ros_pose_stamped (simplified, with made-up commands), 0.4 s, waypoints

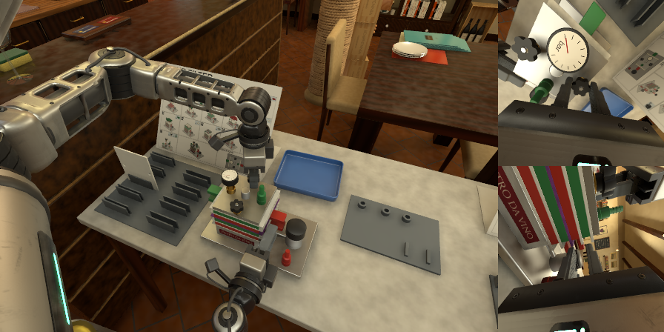R 433 88 98, 86 51 0, 0 0 100, 21. L 473 216 152, 0 0 -100, 55 83 1, 32. Base. Camera 192 -179 662, 40 59 -70, 82 -57 -1
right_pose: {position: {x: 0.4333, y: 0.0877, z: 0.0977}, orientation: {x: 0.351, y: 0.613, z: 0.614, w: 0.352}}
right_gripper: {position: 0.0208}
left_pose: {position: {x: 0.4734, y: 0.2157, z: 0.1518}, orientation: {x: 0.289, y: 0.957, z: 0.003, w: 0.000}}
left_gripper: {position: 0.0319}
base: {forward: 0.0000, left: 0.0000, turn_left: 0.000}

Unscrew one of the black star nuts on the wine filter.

left_pose: {position: {x: 0.4733, y: 0.2156, z: 0.1515}, orientation: {x: 0.191, y: 0.982, z: 0.003, w: 0.000}}
left_gripper: {position: 0.0002}
